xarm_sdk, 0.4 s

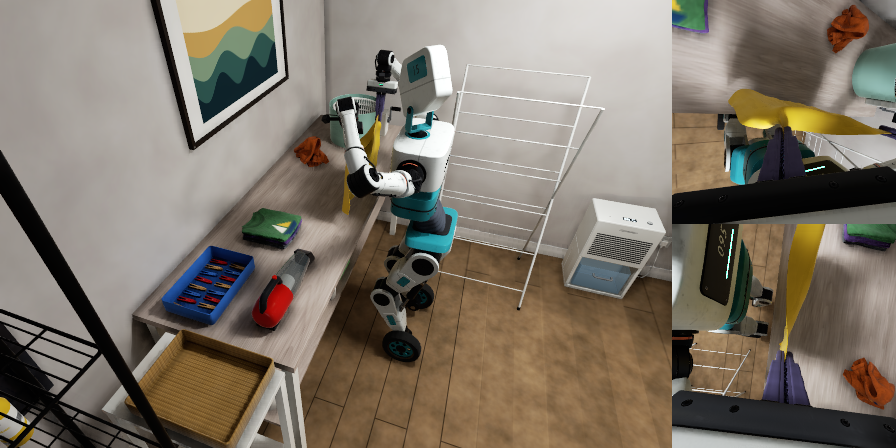R 285 -185 343, 1 18 -98, 100 0 1, 2. L 285 149 343, 0 -47 -88, 30 -84 45, 3. Base. Camera -154 1512 1111, 28 -73 -62, -93 -36 0
right.set_servo_cartesian([284.8, -185.3, 343.3, 179.7, -10.4, 90.2])
right.set_gripper_position(14)
left.set_servo_cartesian([284.6, 148.6, 343.1, 153.2, 7.9, 15.7])
left.set_gripper_position(17)
base.move(0.0, 0.0, 0.0)

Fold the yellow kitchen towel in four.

right.set_servo_cartesian([286.8, -184.7, 308.9, 180.1, -8.9, 90.0])
right.set_gripper_position(0)
left.set_servo_cartesian([286.7, 148.3, 322.5, 154.1, 7.8, 15.6])
left.set_gripper_position(5)
base.move(-0.1, 0.0, 0.0)
